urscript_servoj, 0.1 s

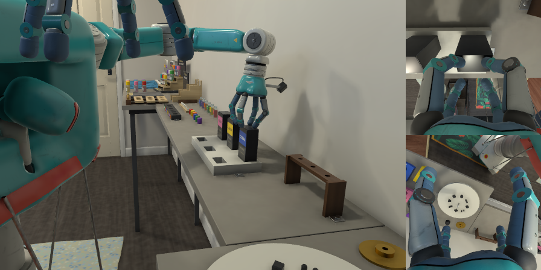R joints 104 56 -55 121 124 -102 5, 293 -142 324, 0 0 -100, 0 100 0, 126, tips 0 -73 123, 72 0 123, 0 72 123, -72 0 123. L joints 61 86 -58 98 -79 92 2, 414 452 133, -11 -5 -99, 91 -41 -8, 40, tips 0 25 123, 26 0 122, 0 -28 123, -28 0 123. Torso joints 466. Base. Camera 424 -423 321, -14 96 -25, 99 15 1
servoj([1.8234, 0.9762, -0.9632, 2.1080, 2.1574, -1.7793, 0.0794]) # right
rq_move(0) # right
set_thumb([0.000, -0.073, 0.123]) # right
set_index([0.072, 0.000, 0.123]) # right
set_middle([0.000, 0.072, 0.123]) # right
set_ring([-0.072, 0.000, 0.123]) # right
servoj([1.0614, 1.5001, -1.0085, 1.7031, -1.3756, 1.6076, 0.0353]) # left
rq_move(173) # left
set_thumb([0.000, 0.025, 0.123]) # left
set_index([0.026, 0.000, 0.122]) # left
set_middle([0.000, -0.028, 0.123]) # left
set_ring([-0.028, 0.000, 0.123]) # left
set_torso([0.466])
set_base([0.000, 0.000, 0.0000])

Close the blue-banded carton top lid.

servoj([1.8252, 0.9706, -0.9657, 2.0999, 2.1557, -1.7818, 0.0772]) # right
servoj([1.0526, 1.4893, -1.0190, 1.6904, -1.3739, 1.6094, 0.0300]) # left
rq_move(147) # left
set_thumb([0.000, 0.039, 0.126]) # left
set_index([0.037, 0.000, 0.126]) # left
set_middle([0.000, -0.029, 0.123]) # left
set_base([0.000, 0.000, 0.0001])
